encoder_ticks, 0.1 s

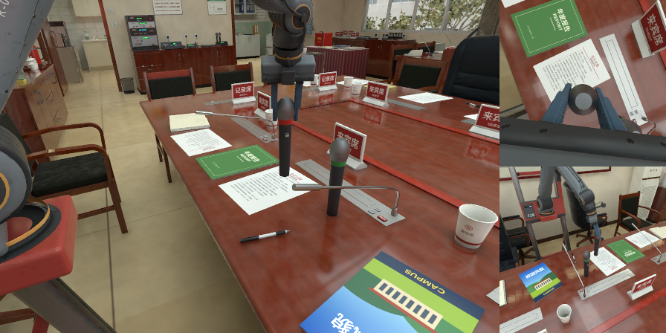R joints -13 24 97 20 47 -60, 662 214 276, 16 29 -94, 88 -48 0, 47. Torso joints 631. Camera 236 -460 516, 37 81 -45, 90 -43 -3
1899,2322,3156,2274,2579,1363,47,631

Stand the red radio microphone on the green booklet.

1839,2334,3137,2257,2560,1469,37,631
